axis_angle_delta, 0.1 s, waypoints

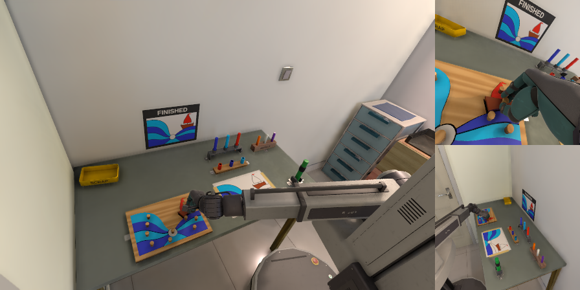R 282 679 47, 7 26 -96, 100 -3 6, 8, tips 15 35 122, 23 59 122, 6 58 123, -8 30 73, -17 29 65. Base. Camera -262 767 851, 75 -23 -62, -18 -97 14

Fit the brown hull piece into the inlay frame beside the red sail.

position: 0.0 0.0 0.0; rotation: -0.18 -0.74 -0.64 0.3; gripper: 0.0; thumb: 0.0 0.3 -0.1; index: 0.0 -0.2 0.0; middle: 0.0 -0.1 0.0; ring: 0.0 0.0 -0.1; little: 0.1 0.1 0.1
base: 0.0 0.0 0.0
